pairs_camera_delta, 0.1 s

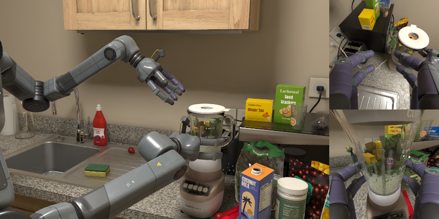R 136 118 1117, 61 3 79, 78 14 -61, 99, tips 22 -60 176, 22 58 176, -22 55 176, -22 -56 176. L 42 -56 1229, 75 67 -1, -20 21 -96, 51, tips 22 35 176, 22 -35 176, -22 -35 176, -22 44 176. Camera 594, 0 -97 -22

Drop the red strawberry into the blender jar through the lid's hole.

R: position x=+0 y=+1 z=+1 rotation rx=+0.0 ry=+0.0 rz=+0.0 grip=-15 thumb thumb_x=+0 thumb_y=+34 thumb_z=-4 index index_x=+0 index_y=-52 index_z=-12 middle middle_x=+0 middle_y=-49 middle_z=-11 ring ring_x=+0 ring_y=+50 ring_z=-11 | L: position x=-27 y=+14 z=+45 rotation rx=+0.5 ry=-1.5 rz=+0.8 grip=-3 thumb thumb_x=+0 thumb_y=-5 thumb_z=-1 index index_x=+0 index_y=+7 index_z=-1 middle middle_x=+0 middle_y=+7 middle_z=-1 ring ring_x=+0 ring_y=-11 ring_z=-1
